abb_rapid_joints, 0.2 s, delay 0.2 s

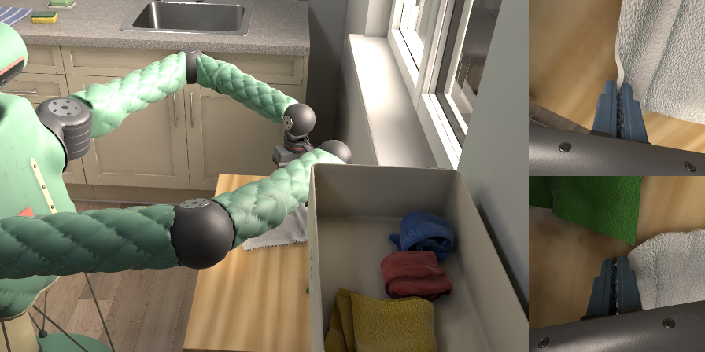R joints 101 -10 -105 70 -72 81 127, 733 353 30, -6 -4 -100, -77 -63 7, 4. L joints 76 82 -75 117 92 -92 -16, 609 515 29, -6 -5 -100, -77 -63 7, 3. Torso joints 463. Camera 897 -750 933, -23 79 -56, 96 29 3
T_ROB_R: MoveAbsJ [100.6,-10.0,-105.2,69.8,-71.6,80.8,126.9], vmax, fine, tool0;
T_ROB_R: g_MoveTo 3.6;
T_ROB_L: MoveAbsJ [75.7,82.0,-75.2,117.1,91.9,-92.3,-15.8], vmax, fine, tool0;
T_ROB_L: g_MoveTo 3.4;
Set_torso [463.3];

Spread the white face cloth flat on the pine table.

T_ROB_R: MoveAbsJ [101.4,-9.4,-104.7,71.0,-71.2,81.2,127.5], vmax, fine, tool0;
T_ROB_R: g_MoveTo 0.0;
T_ROB_L: MoveAbsJ [76.2,82.2,-74.5,117.7,92.7,-93.4,-15.4], vmax, fine, tool0;
T_ROB_L: g_MoveTo 5.5;
